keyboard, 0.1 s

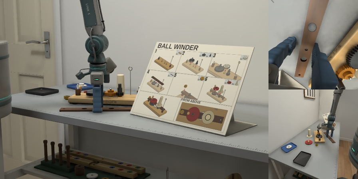R -142 355 1617, 0 100 8, 1 -8 100, 52. Base. Camera 367, 0 18 98, 100 1 0

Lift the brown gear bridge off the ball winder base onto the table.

> r6 w1
